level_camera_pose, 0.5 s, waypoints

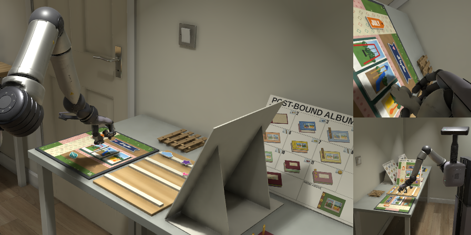R -223 634 1423, 22 97 -8, 60 -7 80, 19, tips 14 18 90, 14 61 92, 6 36 62, -8 34 55. Base. Camera 1509, 1 35 94, 100 -3 0
R444658606522597492560493580019t500500500i500500500m500500500r500500500 B500500500

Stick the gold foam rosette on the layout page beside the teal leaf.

R425659620531594490546495589018t500500501r500500499
